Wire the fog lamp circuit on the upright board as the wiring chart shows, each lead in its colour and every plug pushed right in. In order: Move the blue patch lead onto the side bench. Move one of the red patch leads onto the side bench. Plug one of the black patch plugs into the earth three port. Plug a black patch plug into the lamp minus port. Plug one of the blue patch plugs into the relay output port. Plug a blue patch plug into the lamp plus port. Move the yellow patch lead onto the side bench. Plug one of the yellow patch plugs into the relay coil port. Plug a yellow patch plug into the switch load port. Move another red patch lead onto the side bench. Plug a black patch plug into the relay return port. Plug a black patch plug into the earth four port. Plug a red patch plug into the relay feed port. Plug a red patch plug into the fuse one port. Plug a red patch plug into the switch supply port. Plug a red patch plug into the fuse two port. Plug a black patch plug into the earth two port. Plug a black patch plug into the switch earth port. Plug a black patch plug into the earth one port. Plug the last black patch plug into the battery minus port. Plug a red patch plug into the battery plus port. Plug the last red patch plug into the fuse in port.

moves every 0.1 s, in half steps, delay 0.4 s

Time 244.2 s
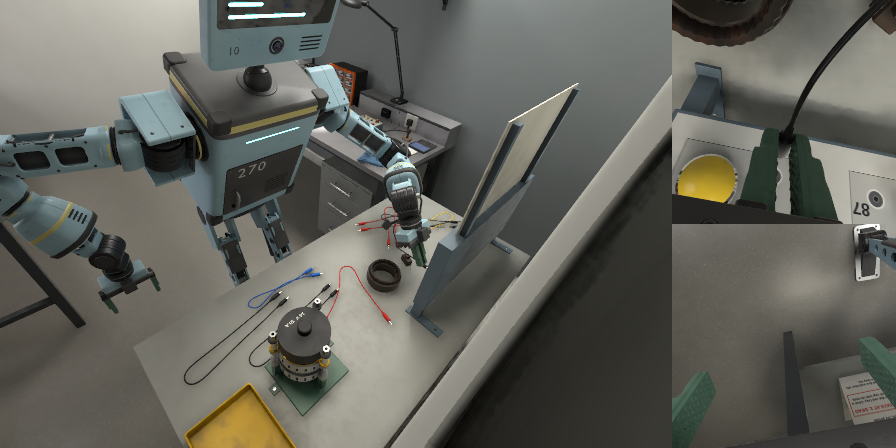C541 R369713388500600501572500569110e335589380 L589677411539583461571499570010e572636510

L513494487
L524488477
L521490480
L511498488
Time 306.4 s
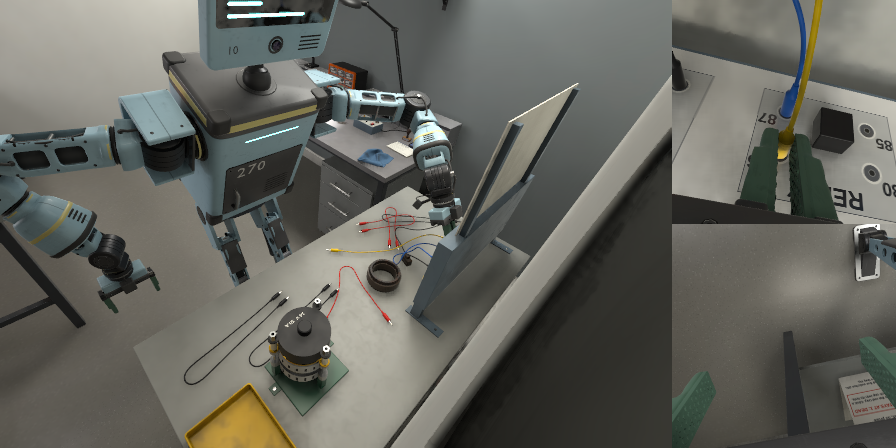C541 R369713388500600500572500569110e336589380 L613664423538584461571500570011e582595518

L508498493
L506498494
hold
hold
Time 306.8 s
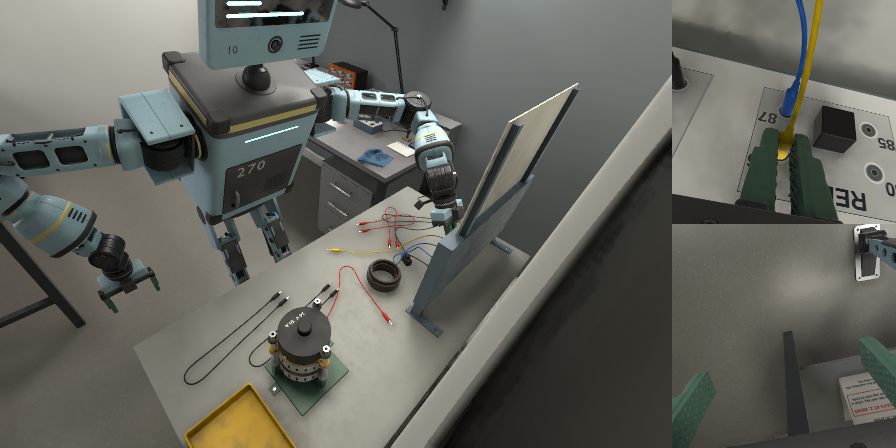C541 R369713388500600500572500569110e335589380 L613664423537585462571500570011e582595516

L502500499500500500500
hold
hold
hold
L502500499500500500510
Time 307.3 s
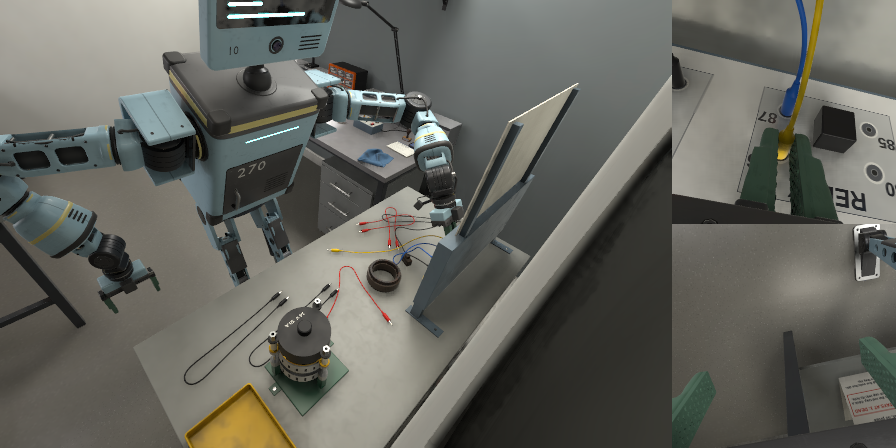C541 R369713388500600501572500569110e335589380 L613664423538584461571500570011e582595517

L500500500500500500506
hold
hold
L495490504497500499500
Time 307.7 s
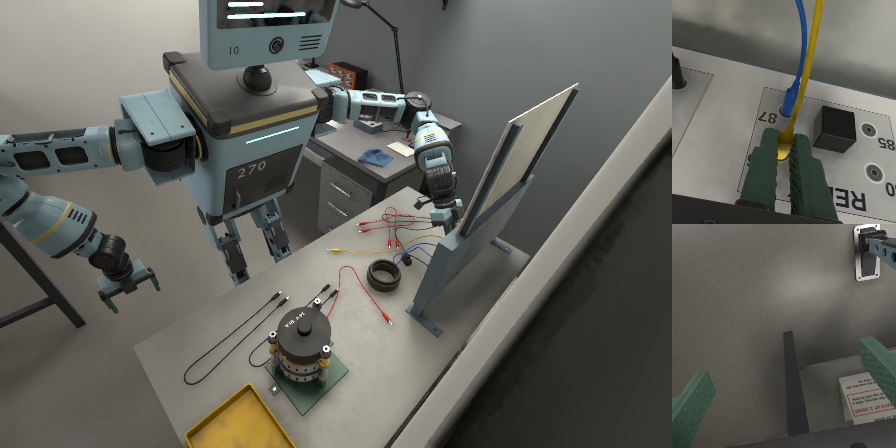C541 R369713388500600501572500569110e335589380 L613664423538584462571500570011e582595517

L486466513497500497500
L475448527
L463448540
L457456542
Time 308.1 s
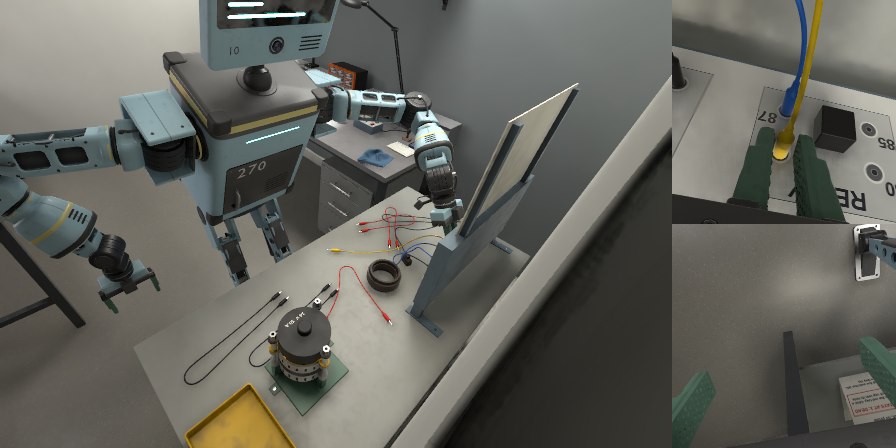C541 R369713388500600501572500569110e336589380 L613664423538584462571500570017e582595517

L463468536
L475478525
L487490513
hold
